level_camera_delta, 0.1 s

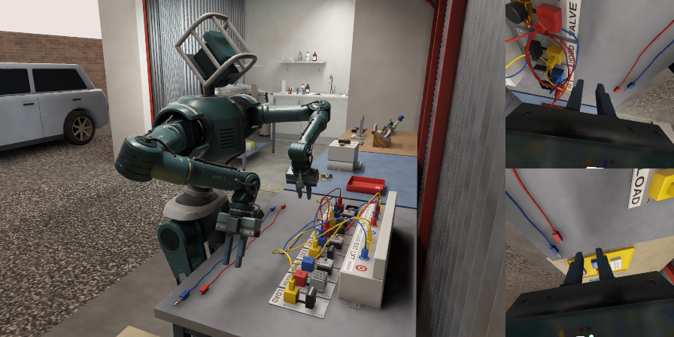R -51 498 840, -17 91 -39, 91 -1 -41, 24. L 198 473 1277, 19 90 40, -92 1 40, 24. Base. Camera 603, 0 28 96, 100 -1 0

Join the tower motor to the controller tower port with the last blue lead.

R479512510484500507500 L471520532519500493500
